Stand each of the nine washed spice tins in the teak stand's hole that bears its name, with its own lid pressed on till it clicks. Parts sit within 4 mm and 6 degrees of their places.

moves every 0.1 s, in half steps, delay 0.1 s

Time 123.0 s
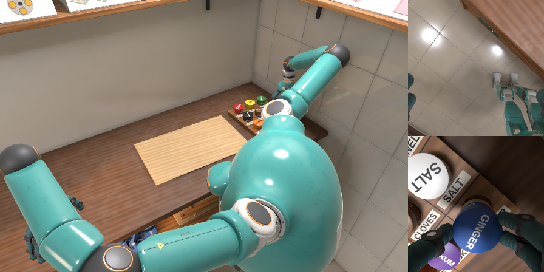C540 R602712560500600500596500473045t500469645i512530646m488532646e621616498 L408658350501600499536500593126t500575645i512426647m488426647e462611300

hold
R498500500
hold
hold
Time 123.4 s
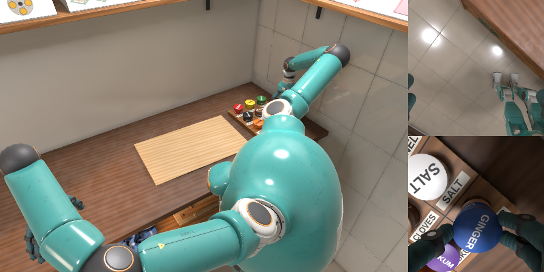C540 R602712560500600500596500473045t500469645i512530646m488532646e622616499 L408658350501600499537500593126t500575645i512426647m488426647e462611300

R500508500
R500516500e490498511
R500520502e486496514
R500522502e486498512
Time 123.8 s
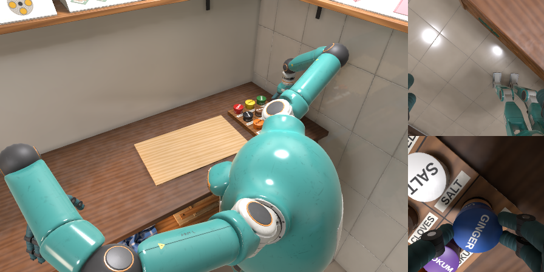C540 R602714561500600500596500473045t500469645i512530646m488532646e621615500 L408658350501600500537500593126t500575645i512426647m488426647e462611300

R500522500e490502511
R500520498e494504509
R500514500
R500510500
